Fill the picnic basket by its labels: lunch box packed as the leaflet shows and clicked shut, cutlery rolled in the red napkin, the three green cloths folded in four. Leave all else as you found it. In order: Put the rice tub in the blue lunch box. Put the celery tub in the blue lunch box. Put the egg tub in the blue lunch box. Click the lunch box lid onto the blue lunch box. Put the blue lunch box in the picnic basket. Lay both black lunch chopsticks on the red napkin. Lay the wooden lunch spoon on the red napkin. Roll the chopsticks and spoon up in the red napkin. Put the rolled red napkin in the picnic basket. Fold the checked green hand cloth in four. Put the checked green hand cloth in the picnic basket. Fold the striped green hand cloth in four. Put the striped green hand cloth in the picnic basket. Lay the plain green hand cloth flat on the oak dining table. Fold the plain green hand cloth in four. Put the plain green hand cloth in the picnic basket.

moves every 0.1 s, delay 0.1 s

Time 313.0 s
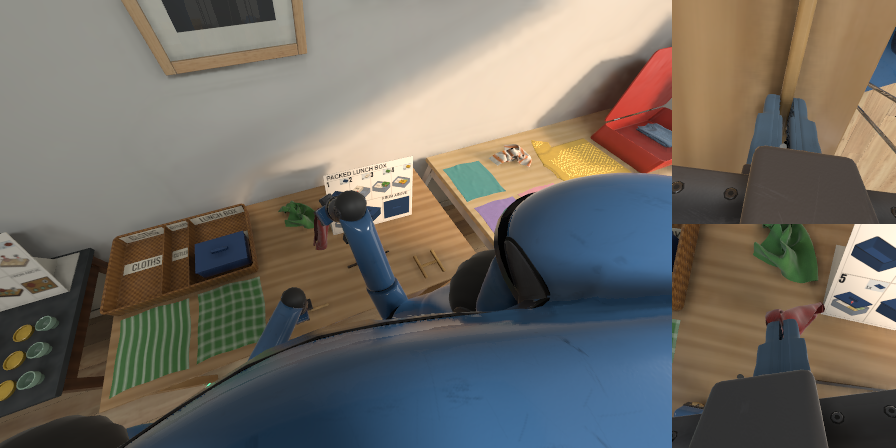C558 R491654356466581548578495563002e544652272 L470736290500600500534501406009e445652218

L501507492
L501508494
L501507495
L500506496
L500504497
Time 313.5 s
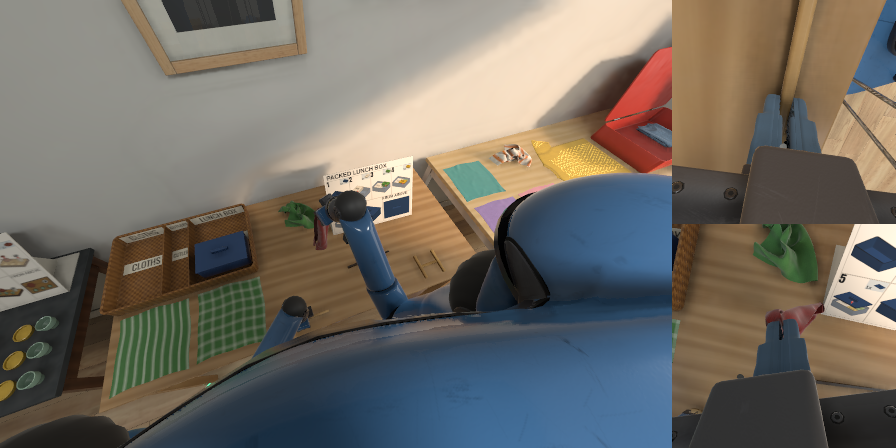C558 R491654356466581548578495563002e544652272 L470740285500600500534500406009e443652216

hold
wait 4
L500500500500500500511
hold
hold
hold
